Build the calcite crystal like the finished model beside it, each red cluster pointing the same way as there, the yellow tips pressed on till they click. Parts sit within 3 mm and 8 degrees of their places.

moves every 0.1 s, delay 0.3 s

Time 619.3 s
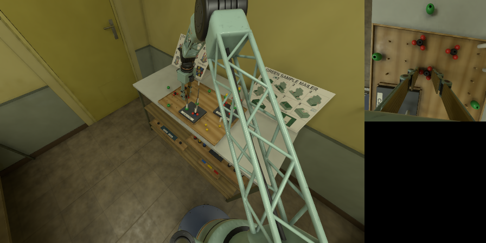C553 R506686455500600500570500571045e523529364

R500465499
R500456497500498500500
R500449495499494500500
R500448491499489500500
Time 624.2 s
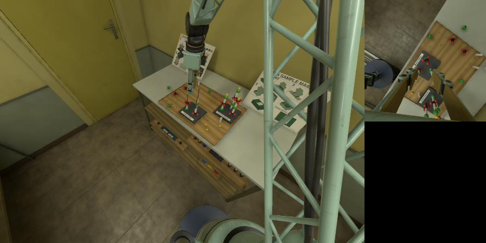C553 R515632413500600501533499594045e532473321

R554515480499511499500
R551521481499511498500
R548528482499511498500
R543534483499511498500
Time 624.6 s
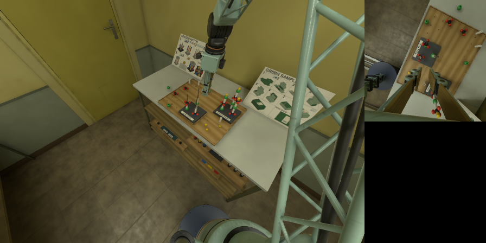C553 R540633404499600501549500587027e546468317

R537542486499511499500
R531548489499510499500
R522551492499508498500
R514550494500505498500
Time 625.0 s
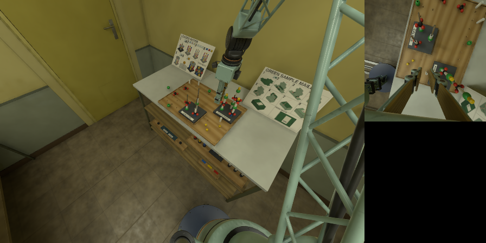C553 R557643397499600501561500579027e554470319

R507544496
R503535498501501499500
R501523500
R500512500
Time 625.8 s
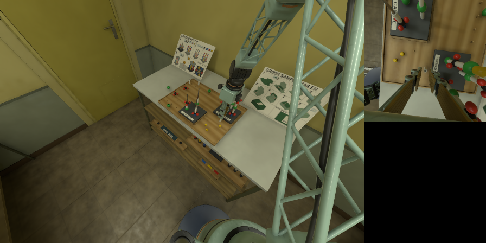C553 R568674393500600500570500571027e562486336

R500508500
R500517500
R499518500
R499511500
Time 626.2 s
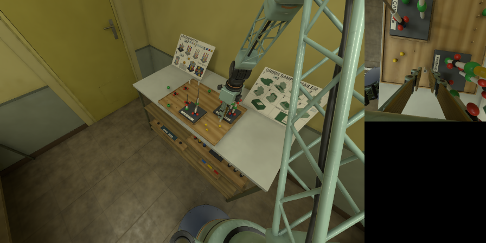C553 R568675393500600500570500571027e562487337

hold
hold
R500500500
R500500500500500500483
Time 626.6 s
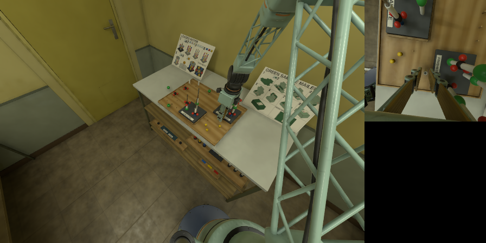C553 R567680393500600500570500571027e562490340

hold
hold
hold
hold
hold
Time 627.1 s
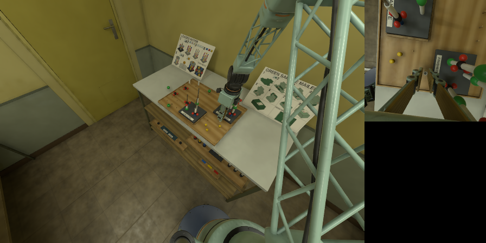C553 R567680393500600500570500571013e562490340

R500498500
R500489500
R500476500
R498460501
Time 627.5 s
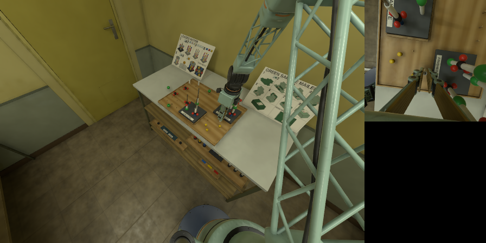C553 R567680393500600500570500571013e562490340

R494450502
R488445504
R482445507
R474449511
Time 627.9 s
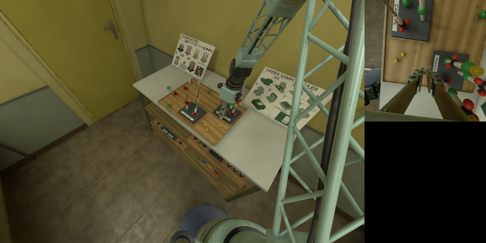C553 R567669393500600501570499571013e561484334

R467454514
R459462516
R455469518
R451477521
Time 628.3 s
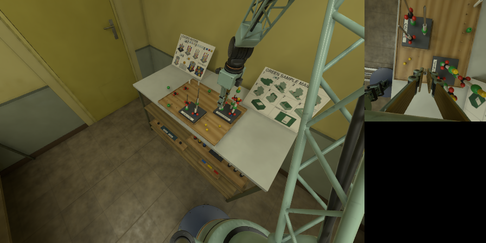C553 R559647397500600501570499571013e556472322

R448483522
R445489522
R445493522
R446497521
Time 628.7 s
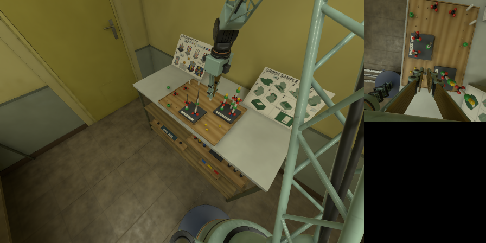C553 R540635404501600500570499571013e546469318

R449500520
R457502517
R467504513
R481507508
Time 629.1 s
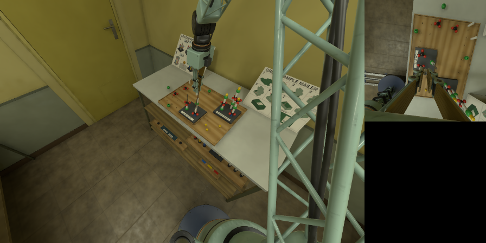C553 R518632413501600499570500571013e534473322

R492507504
R498505501
hold
hold
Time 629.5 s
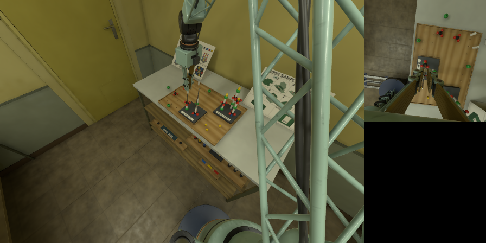C553 R507633417501600499570500571013e526477325

hold
R500505500
R500510500
R500514500
R500515500
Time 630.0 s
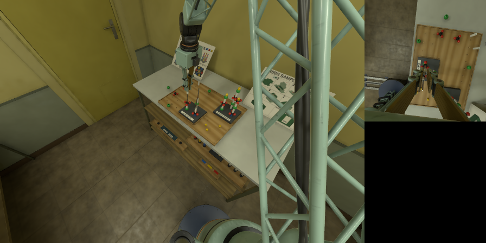C553 R506634418500600500570500571013e526478326

R500524500
R500533500
R500536500
R500529500
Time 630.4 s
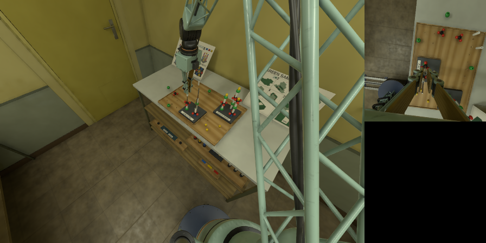C553 R506640418500600500570500571013e526480328

R500518500
R500510500501500500513
R500503500
R500501500500500500500
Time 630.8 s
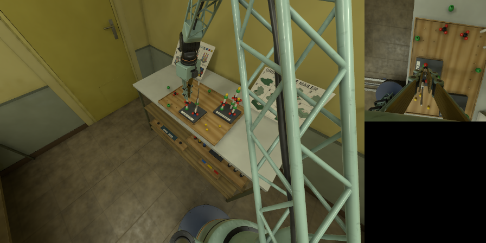C553 R506653418500600500570500571013e525486334

hold
hold
hold
R500490500
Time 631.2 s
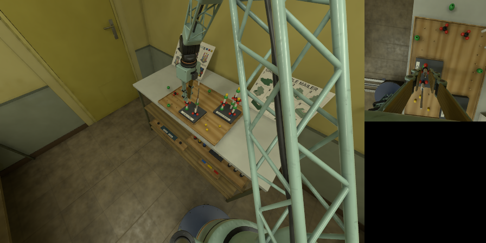C553 R506655418500600500570500571026e524487335

R500478500
R501461502
R505455505500501500513
R516462518500505500500
R528476530499509500500
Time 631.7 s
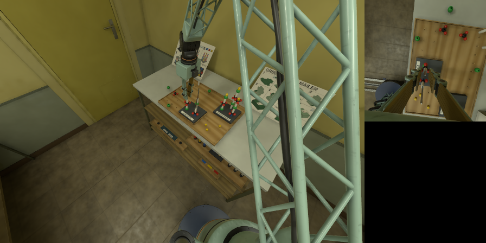C553 R506649418500600500570500571026e525485334

R536491540499514500500
R538498542499517500500
R538502542500519500500
R538506543501519499500
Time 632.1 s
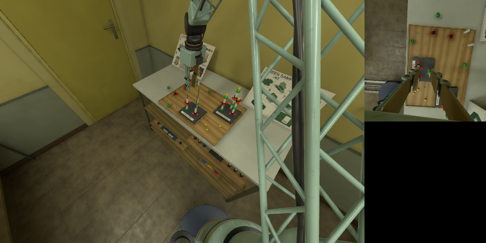C553 R514635426500600500576500565039e529481330

R538509541501519499500
R538511541502519499500
R537516541502519499500
R536518540502520499500
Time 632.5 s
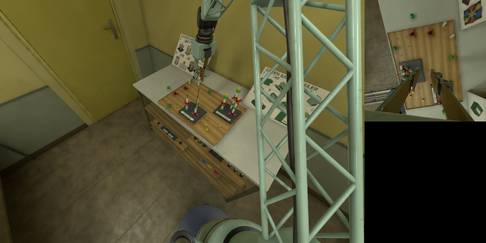C553 R529635443500600499590501543039e538491341

R535525538502520499500
R533531536502519499500
R529537532502519499500
R525543528502518499500
